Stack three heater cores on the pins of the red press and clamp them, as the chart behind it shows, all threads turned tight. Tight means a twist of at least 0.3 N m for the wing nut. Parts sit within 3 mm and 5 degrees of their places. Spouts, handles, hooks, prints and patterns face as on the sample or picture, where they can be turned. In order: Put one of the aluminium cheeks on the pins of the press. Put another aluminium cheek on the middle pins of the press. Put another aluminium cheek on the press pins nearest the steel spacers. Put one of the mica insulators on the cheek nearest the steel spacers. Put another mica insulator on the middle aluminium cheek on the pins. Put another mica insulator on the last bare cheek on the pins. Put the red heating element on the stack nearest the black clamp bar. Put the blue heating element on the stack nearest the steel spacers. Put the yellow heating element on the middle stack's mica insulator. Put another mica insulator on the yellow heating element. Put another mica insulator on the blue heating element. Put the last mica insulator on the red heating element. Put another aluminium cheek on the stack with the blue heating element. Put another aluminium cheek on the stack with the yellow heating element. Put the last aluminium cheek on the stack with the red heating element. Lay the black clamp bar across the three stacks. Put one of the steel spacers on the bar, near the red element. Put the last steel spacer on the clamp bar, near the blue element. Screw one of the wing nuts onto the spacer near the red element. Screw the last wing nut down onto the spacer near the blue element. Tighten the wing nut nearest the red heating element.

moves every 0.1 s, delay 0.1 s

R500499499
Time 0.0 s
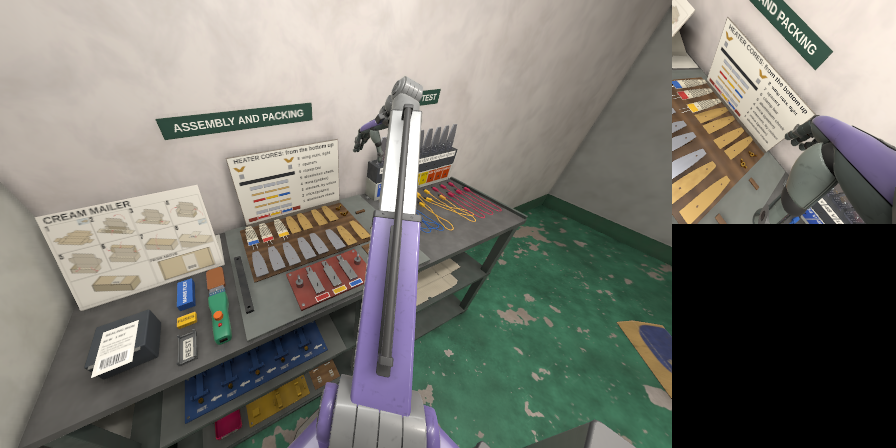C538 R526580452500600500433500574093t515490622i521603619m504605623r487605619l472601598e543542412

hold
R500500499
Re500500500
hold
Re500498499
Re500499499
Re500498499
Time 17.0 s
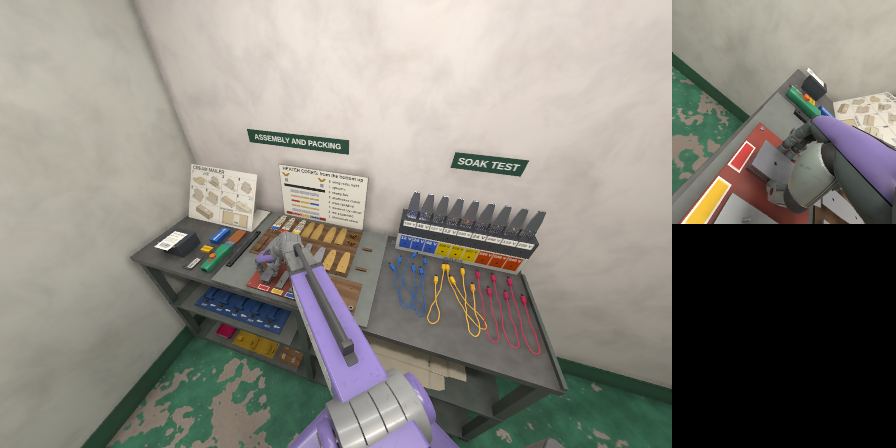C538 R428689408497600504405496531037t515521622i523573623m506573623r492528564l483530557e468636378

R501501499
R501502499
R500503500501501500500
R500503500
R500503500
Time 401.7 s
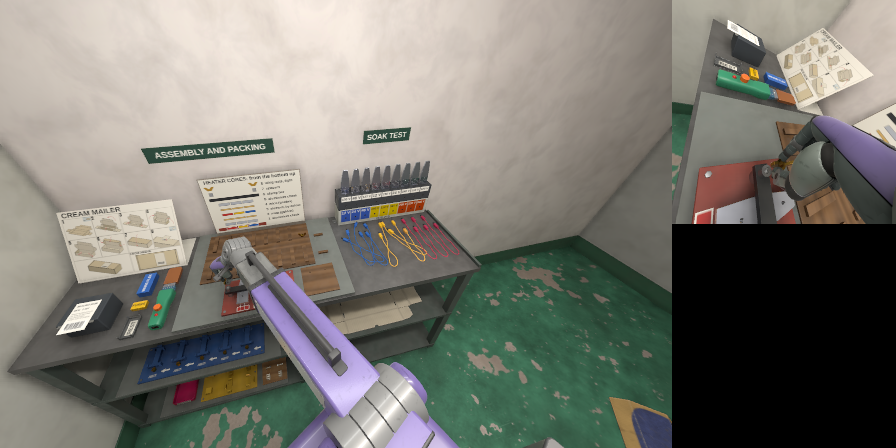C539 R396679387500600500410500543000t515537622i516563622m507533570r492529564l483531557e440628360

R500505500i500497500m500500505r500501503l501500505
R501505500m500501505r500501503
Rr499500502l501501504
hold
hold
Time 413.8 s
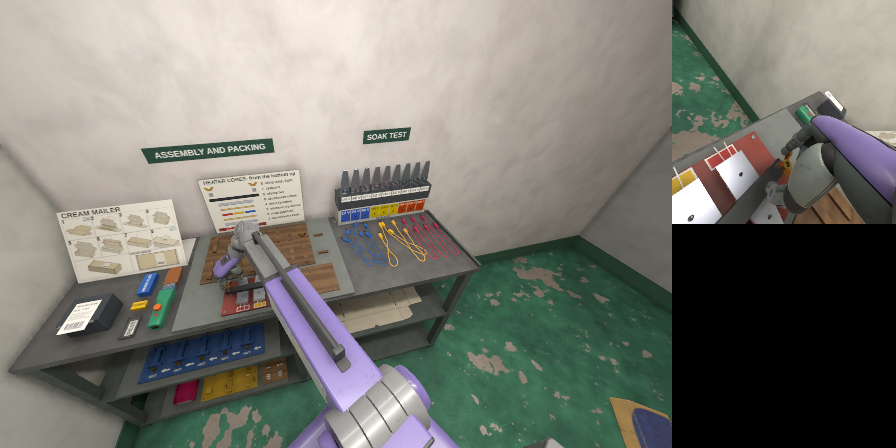C538 R402679389500600500417500444023t515519622i515577623m507536587r492531578l482532570e438627387

R493499509500492500500
R494499510500492500500
R496499511500492500500i499501499
R498499511500492500500i499500499
R499499512500492500500i499499499
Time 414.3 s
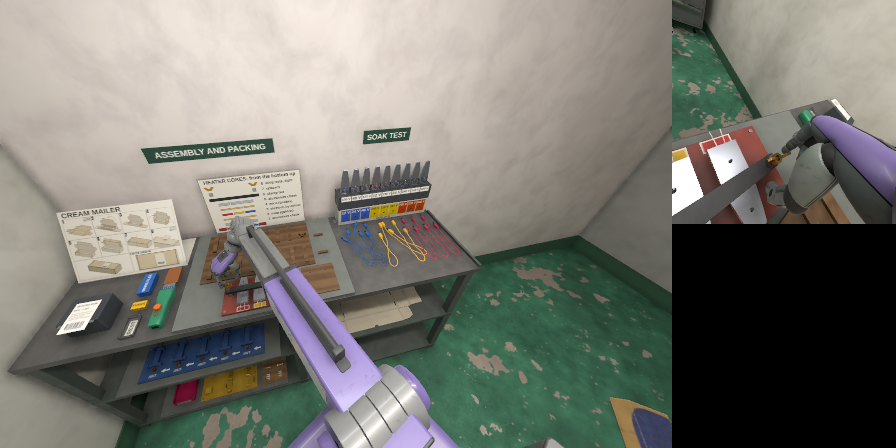C539 R397682391500600500426500432024t515519622i515579623m507536587r492531578l482532570e430631393

R500499512500492500500i500498500
R502499511500492500500i500496500
R504499510500492500500
R505499508500492500500i500495500
R506499507500492500500i500494500
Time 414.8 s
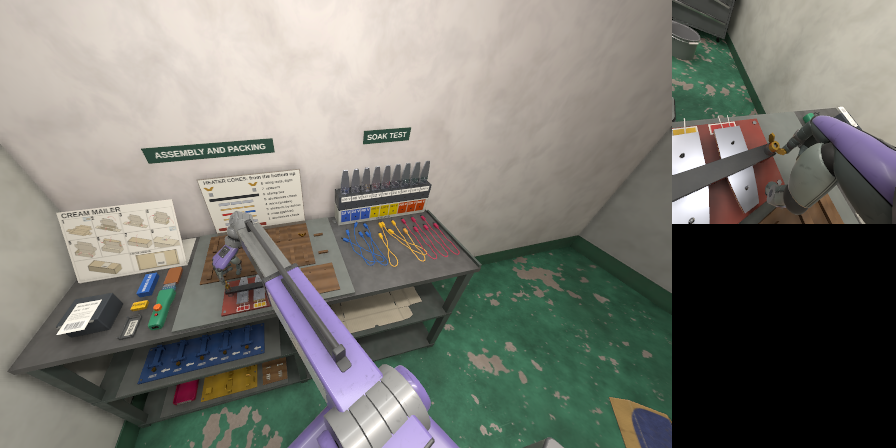C538 R400679398500600500435500424024t515519622i515579623m507536587r492531578l482532570e430627400

R507499504500492500500
R508499502500491500500i500494500
R508499500500491500500i501495500
R508499499500492500500
R507499497500492500500
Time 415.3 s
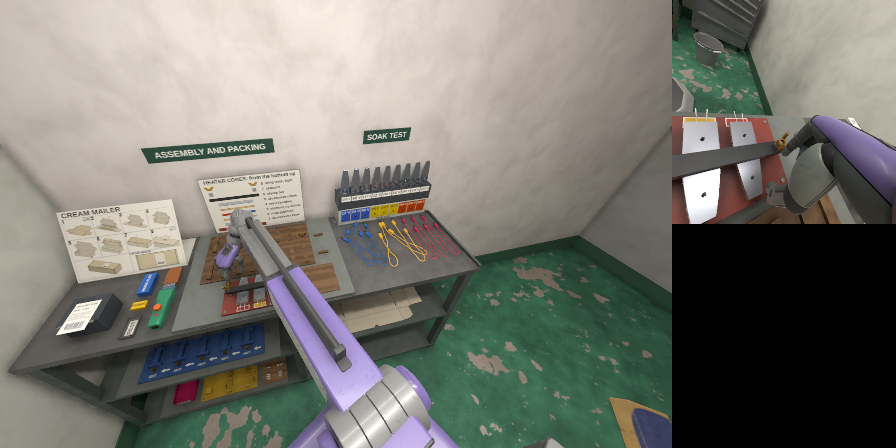C538 R403679399500600500446500416022t515519622i514575623m507536587r492531578l482532570e429628404

R507499494500492500500
R506499492500491500500i501500501
R505499491500491500500
R503499491500491500500i500502501
R501499491500492500500i500503500
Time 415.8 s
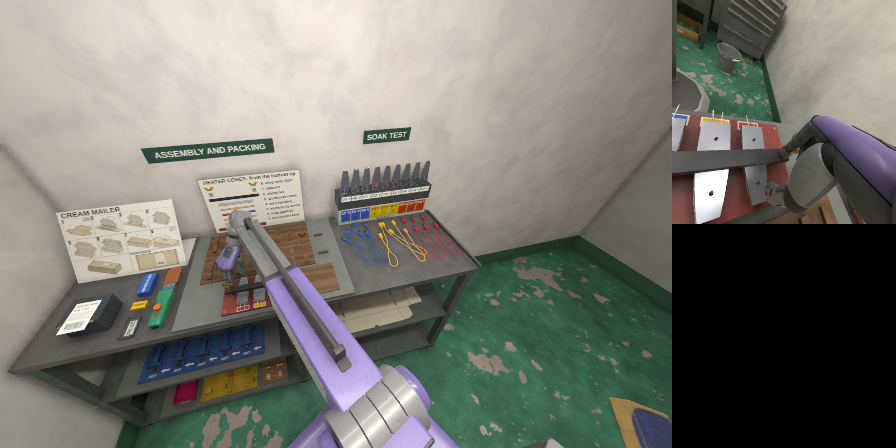C538 R405679397500600500458500409020t515519622i515572623m507536587r492531578l482532570e428628403

R500499490500492500500i500504500
R498499491500492500500
R497499492500491500500i500505500
R495499493500491500500i500506500
R493499494500492500500i500506499
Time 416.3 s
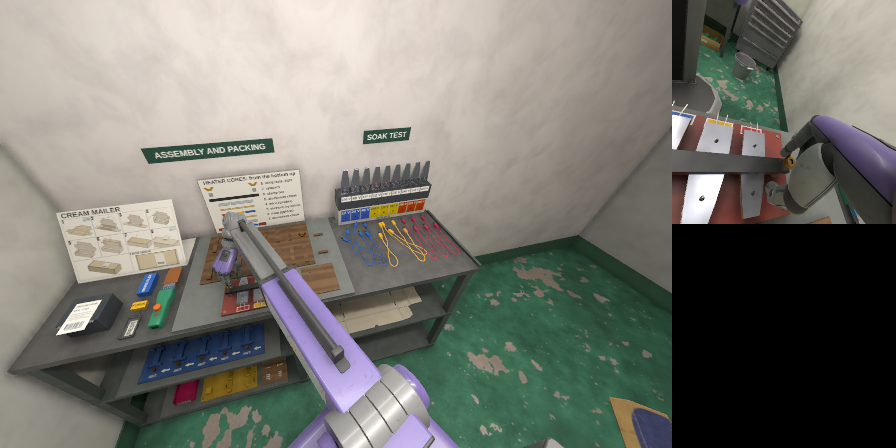C538 R404679393500600500471500404021t515519622i516573623m507536587r492531578l482532570e424628400

R491499496500492500500i499505499
R490499498500492500500
R490499500500492500500i499504499
R490499501500492500500i499503499
R489499503500491500500
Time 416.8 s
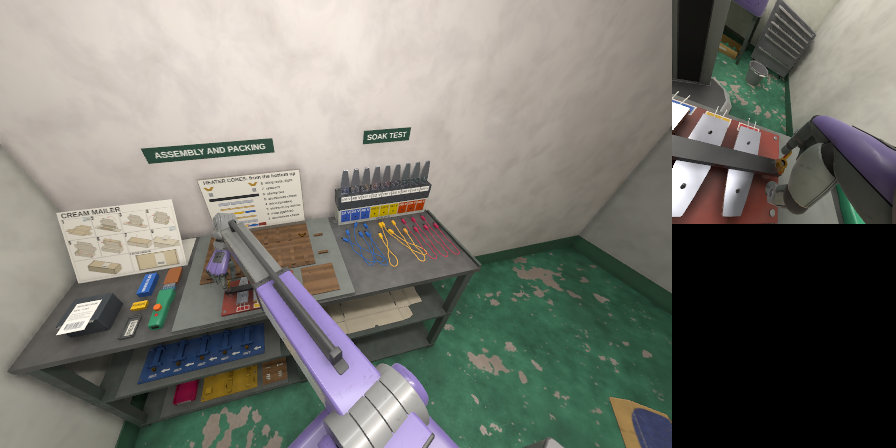C538 R399679392500600500486500401023t515519622i515578622m507536587r492531578l482532570e415628400

R489499504500492500500t500502500i499500500
R494500503500494500500t501505500i500498501
R499500500
R502501497t500505500
R503502496t500504500i500499500
